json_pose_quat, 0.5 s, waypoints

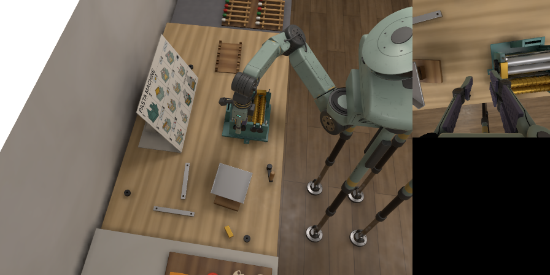R 609 93 167, 0 1 -100, -15 -99 -1, 36. Base. Camera 583 918 1387, 10 -52 -85, -99 -16 -2
{"arm": {"position": [0.609, 0.093, 0.167], "rotation": [0.004, -0.997, 0.073, -0.001], "gripper": 0.036}, "base": [0.000, 0.000, 0.000]}

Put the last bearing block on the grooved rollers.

{"arm": {"position": [0.604, 0.288, 0.177], "rotation": [0.001, -0.960, 0.281, 0.002]}}
